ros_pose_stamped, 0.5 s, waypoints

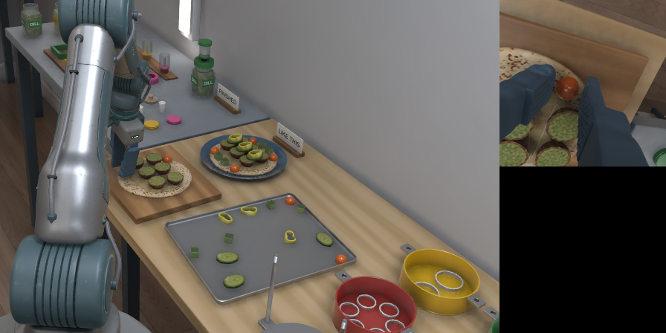R 499 414 49, 5 18 -98, 28 94 19, 27. Base. Camera -392 -594 868, 70 50 -52, 62 -78 9
pose: {position: {x: 0.4987, y: 0.4136, z: 0.0486}, orientation: {x: 0.145, y: 0.985, z: 0.094, w: 0.013}}
gripper: {position: 0.0271}
base: {forward: 0.0000, left: 0.0000, turn_left: 0.000}

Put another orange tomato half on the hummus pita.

pose: {position: {x: 0.5097, y: 0.3694, z: 0.0901}, orientation: {x: 0.226, y: 0.970, z: 0.092, w: 0.020}}
base: {forward: 0.0000, left: -0.0001, turn_left: 0.000}
